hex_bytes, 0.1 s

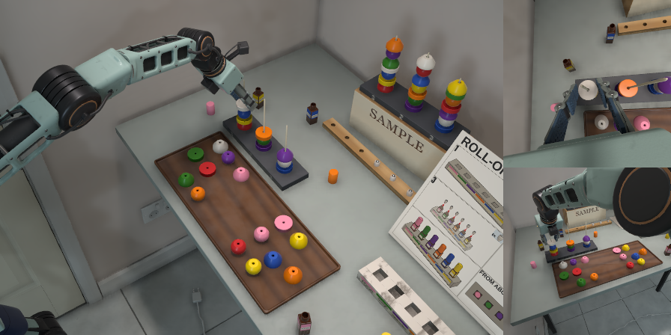R -26 975 1111, 37 87 33, 68 -1 -73, 43. Camera 1091, 0 75 66, 100 1 0

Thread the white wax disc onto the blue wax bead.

7EF7FC81B8087F480B9D8
